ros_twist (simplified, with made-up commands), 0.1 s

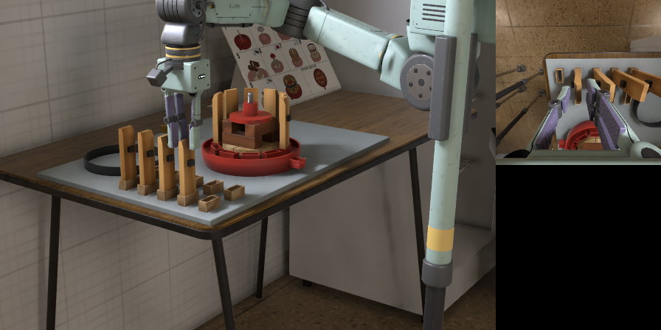R 504 385 141, 0 -1 -100, 98 19 0, 28. Camera -679 1269 554, 72 -63 -30, -66 -75 -1

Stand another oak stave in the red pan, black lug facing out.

twist: {linear: {x: -0.001, y: -0.004, z: -0.041}, angular: {x: 0.00, y: 0.00, z: 0.00}}
gripper: {position: 0.028}
